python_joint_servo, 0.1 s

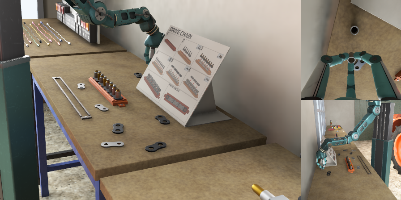R joints 13 40 50 -22 -56 -144, 629 -163 56, 0 0 -100, -74 67 0, 17, tips 0 -15 152, 15 9 152, -16 9 152. Torso joints 743. Base. Camera -903 -1024 551, 81 46 -35, 51 -86 4
arm.servo_j([0.228, 0.704, 0.871, -0.386, -0.975, -2.516])
arm.gripper.move(0.017)
arm.move_thumb(0.000, -0.015, 0.152)
arm.move_index(0.015, 0.009, 0.152)
arm.move_middle(-0.016, 0.009, 0.152)
torso.move(0.743)
base.move(0.000, 0.000, 0.000)

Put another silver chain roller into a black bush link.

arm.servo_j([0.224, 0.685, 0.914, -0.383, -0.998, -2.523])
arm.gripper.move(0.002)
arm.move_thumb(0.000, -0.005, 0.148)
arm.move_index(0.003, 0.002, 0.146)
arm.move_middle(-0.005, 0.004, 0.147)
